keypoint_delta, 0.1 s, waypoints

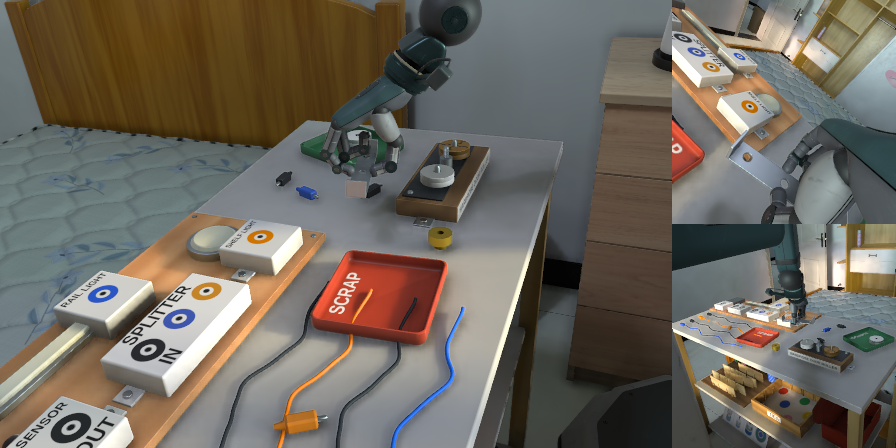R 6 371 767, -3 99 -14, -98 0 18, 10, tips 17 29 107, 18 63 108, 6 44 63. Camera 447, -4 50 87, 100 8 0

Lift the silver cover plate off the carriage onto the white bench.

R490550490489500501510500498t501510494i503489495m500500500
